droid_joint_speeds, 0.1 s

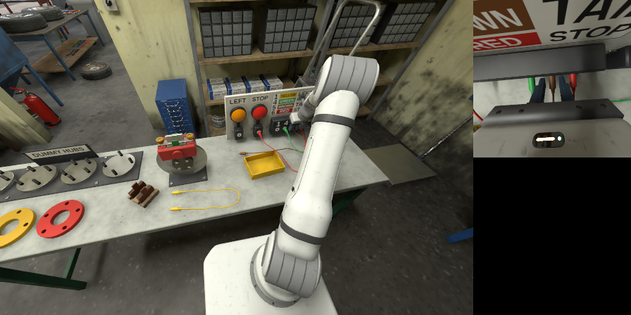R joints 30 38 92 22 32 -48, 650 -290 68, 38 1 -92, 2 -100 0, 27. Torso joints 426. Base. Head -10 49. Camera 1 136 654, 65 -12 -75, -18 -98 0

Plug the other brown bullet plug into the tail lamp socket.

[0.01, -0.15, 0.10, -0.02, 0.07, -0.03, 0.76, 0.000, 0.000, 0.000, 0.00, 0.00, 0.00]
